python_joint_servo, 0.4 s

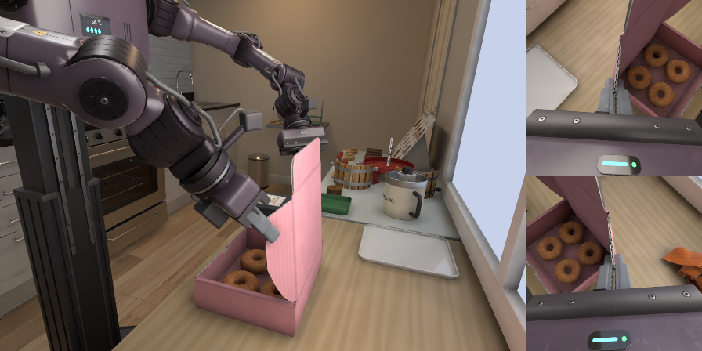R joints 56 57 -78 101 -35 -9 -118, 550 -135 207, 42 50 -75, 82 -57 7, 3. L joints 61 61 -86 103 -31 -8 -115, 543 157 206, 44 -48 -76, -79 -60 -7, 3. Torso joints 865. Base. Camera 697 -522 424, -36 88 -30, 92 38 2
right.servo_j([0.981, 0.996, -1.360, 1.761, -0.619, -0.151, -2.058])
right.gripper.move(0.003)
left.servo_j([1.071, 1.066, -1.496, 1.802, -0.550, -0.135, -2.007])
left.gripper.move(0.003)
torso.move(0.865)
base.move(0.000, 0.000, 0.000)

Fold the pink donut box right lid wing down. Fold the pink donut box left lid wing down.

right.servo_j([0.845, 1.028, -1.368, 1.934, -0.373, -0.481, -1.926])
right.gripper.move(0.005)
left.servo_j([0.943, 1.093, -1.505, 1.966, -0.317, -0.468, -1.876])
left.gripper.move(0.005)
